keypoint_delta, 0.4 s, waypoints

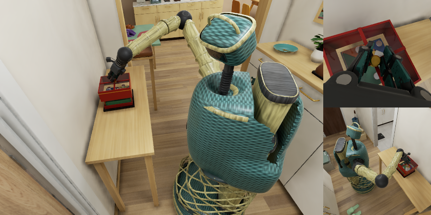R -360 575 1012, -56 78 29, 47 0 88, 25. Base. Camera 775, -3 65 76, 100 5 0

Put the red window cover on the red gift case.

R500542499503501507495501492 B500500500
